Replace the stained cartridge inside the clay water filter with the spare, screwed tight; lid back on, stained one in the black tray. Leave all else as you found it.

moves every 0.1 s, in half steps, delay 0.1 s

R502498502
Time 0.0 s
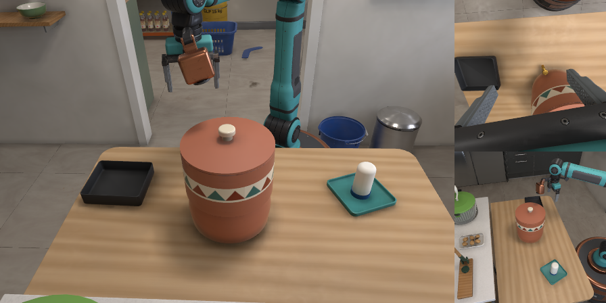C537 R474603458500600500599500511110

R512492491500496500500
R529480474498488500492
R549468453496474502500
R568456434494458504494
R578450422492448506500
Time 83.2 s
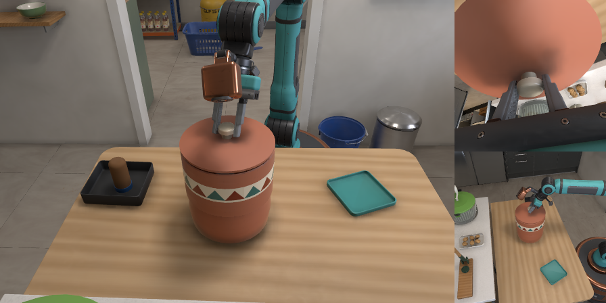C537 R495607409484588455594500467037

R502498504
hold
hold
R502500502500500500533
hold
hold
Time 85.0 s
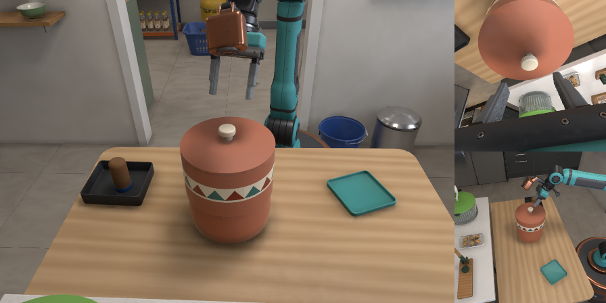C537 R498586418484588455594500467070

hold
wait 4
R502500504
hold
hold
hold
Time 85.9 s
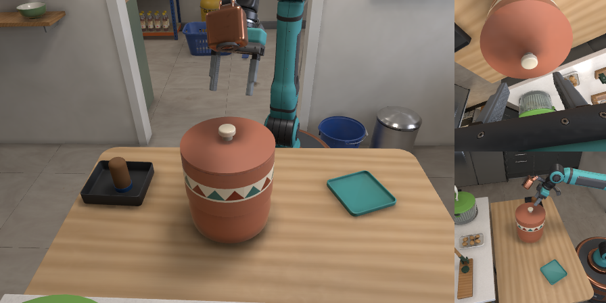C537 R498586418484588455594500467070

hold
hold
hold
hold
hold
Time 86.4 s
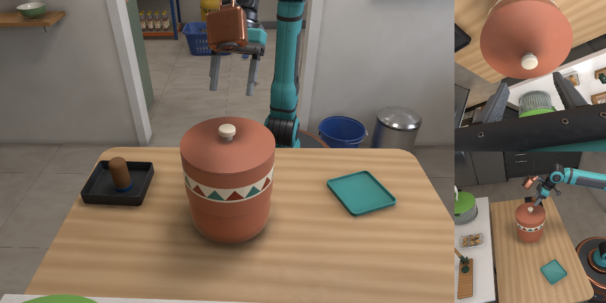C537 R498586418484588455594500467070

hold
hold
hold
hold
hold
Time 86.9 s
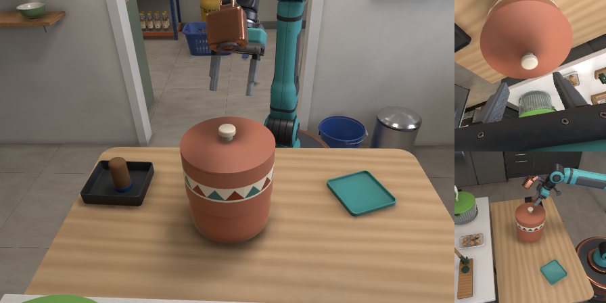C537 R498586418484588455594500467070

done
